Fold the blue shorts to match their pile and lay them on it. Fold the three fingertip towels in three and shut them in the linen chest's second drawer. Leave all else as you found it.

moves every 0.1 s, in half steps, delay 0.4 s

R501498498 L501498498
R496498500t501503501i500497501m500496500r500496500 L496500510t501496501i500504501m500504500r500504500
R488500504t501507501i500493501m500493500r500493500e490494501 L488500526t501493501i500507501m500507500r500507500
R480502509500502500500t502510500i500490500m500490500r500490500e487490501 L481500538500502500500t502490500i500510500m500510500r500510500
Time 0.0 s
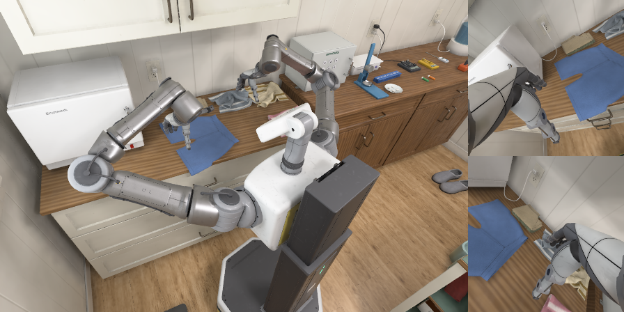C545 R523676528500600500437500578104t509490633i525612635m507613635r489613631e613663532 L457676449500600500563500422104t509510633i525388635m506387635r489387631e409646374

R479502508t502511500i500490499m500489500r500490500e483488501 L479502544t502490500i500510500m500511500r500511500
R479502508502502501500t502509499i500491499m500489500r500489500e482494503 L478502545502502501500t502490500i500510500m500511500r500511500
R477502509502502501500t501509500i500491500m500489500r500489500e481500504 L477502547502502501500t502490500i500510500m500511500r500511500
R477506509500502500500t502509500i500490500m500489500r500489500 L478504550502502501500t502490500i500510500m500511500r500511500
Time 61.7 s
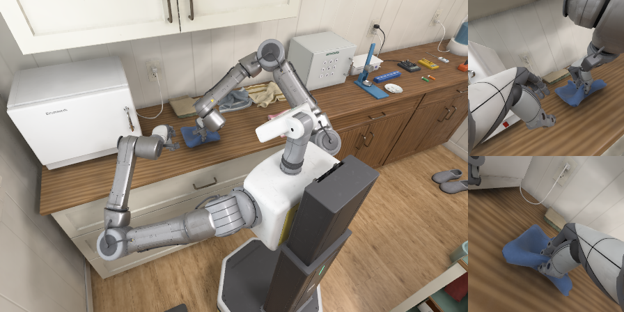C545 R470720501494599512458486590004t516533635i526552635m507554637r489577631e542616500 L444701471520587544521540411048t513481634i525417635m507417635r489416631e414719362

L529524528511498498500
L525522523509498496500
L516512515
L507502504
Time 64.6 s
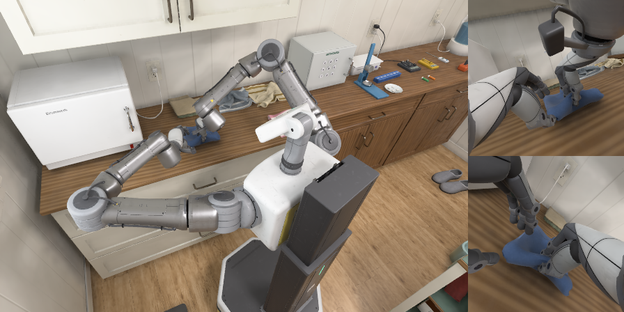C545 R470720501494599512458486590004t516533635i526552635m507554637r489577631e542616499 L455712485523579557526551418048t513481634i525417635m507417635r489416631e405671362

L513520509
L510516514
L507514519
L504510524
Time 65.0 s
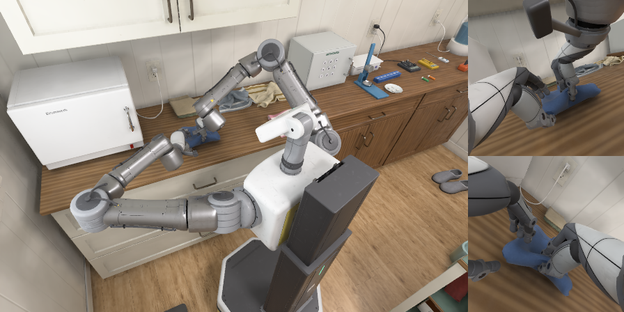C545 R470720501494599512458486590004t516533635i526552635m507554637r489577631e542616499 L457717485523579557526551418048t513481634i525417635m507417635r489416631e404675364

L502506523
L501502513
L502498504
hold
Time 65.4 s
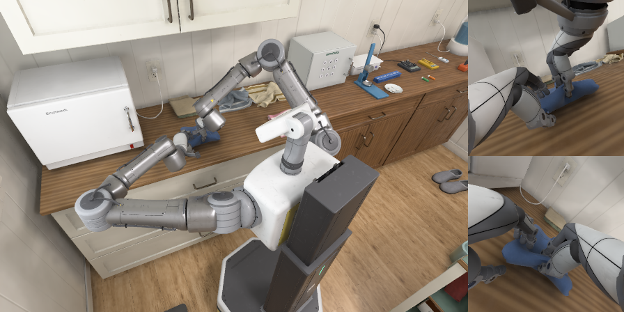C545 R470720501494599512458486590004t516533635i526552635m507554637r489577631e542616499 L458721489524579557526551418048t513481634i525417635m507417635r489416631e405681370

hold
L502500501t500498500i500502500m500501500r500502500
L501500503t501495500i500505500m500505500r500505500
L501500506r500505500
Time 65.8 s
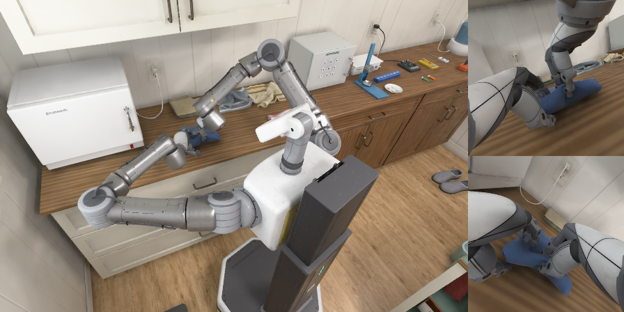C545 R470720501494599512458486590004t516533635i526552635m507554637r489577631e542616499 L458722492523579557526551418048t513481634i525417635m507417635r489416631e405681371

L501500506t501495500i500505500m500505500r500505500
L502500504t501496500i500505500m500505500r500505500
L502500504t501496500i500505500m500505500r500505500
L501500506t501496500i500505500m500505500r500505500
L501500506t501496500i500505500m500505500r500505500
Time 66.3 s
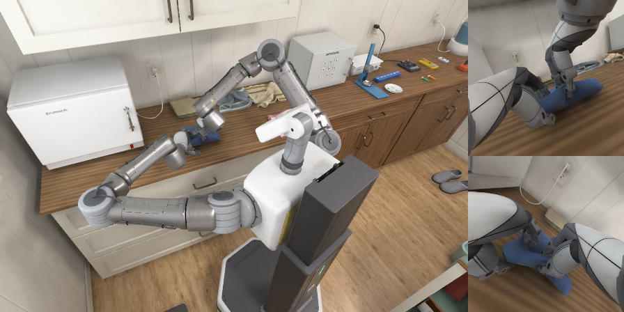C545 R470720501494599512458486590004t516533635i526552635m507554637r489577631e542616499 L458722492523579557526551418040t514477634i525421635m507421635r489420631e405682372

Lt501496500i500505500m500505500r500505500
Lt501496500i500505500m500505500r500505500
Lt501496500i500505500m500505500r500505500
Lt501496500i500505500m500505500r500505500
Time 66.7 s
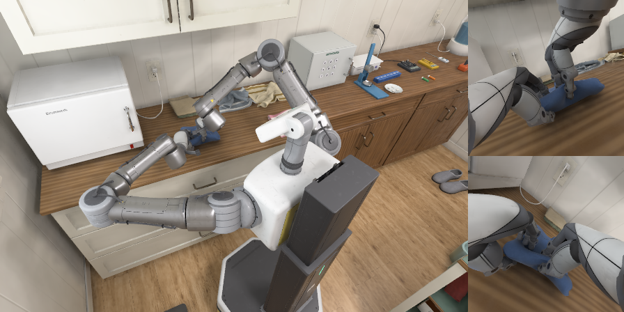C545 R470720501494599512458486590004t516533635i526552635m507554637r489577631e542616499 L458723494523579557526551418029t515472634i525428635m506427635r489427631e405682373

Lt501496500i500505500m500505500r500505500
Lt501496500i500505500m500505500r500505500
Lt501495500i500505500m500505500r500506500
Lt501495500i500506500m500505500r500506500
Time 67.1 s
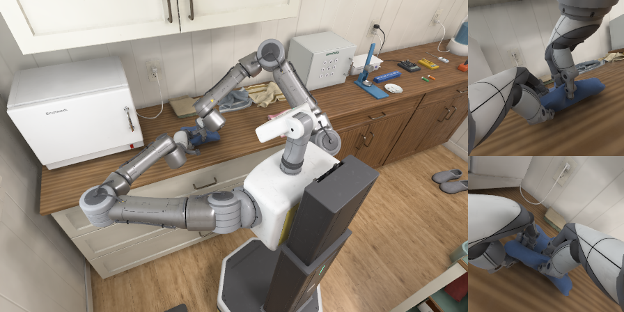C545 R470720501494599512458486590004t516533635i526552635m507554637r489577631e542616499 L458723494523579557526551418018t515468634i525434635m506434635r489433631e405682373

Lt501495500i500506500m500506500r500506500
Lt501494499i500507499m500506499r500506499
Lt501492499i500508498m500507499r500506499
Lt501497499m500508499r500505499
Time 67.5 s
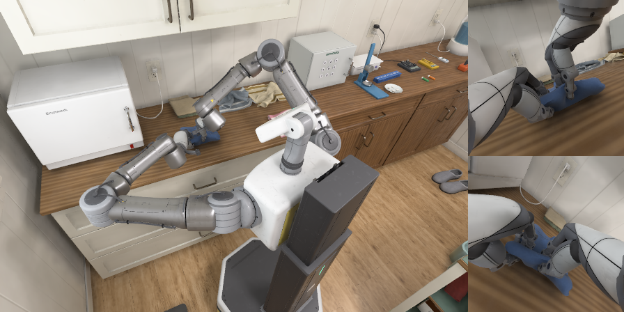C545 R470720501494599512458486590004t516533635i526552635m507554637r489577631e542616499 L458723494523579557526551418010t516465634i525439636m507438636r489438632e405682373

Lt501493498i499504498m500503498r500504500
Lt502486497i497507498m499505497
Lt502480494i497509496m499506496
Lt502479494i497511496
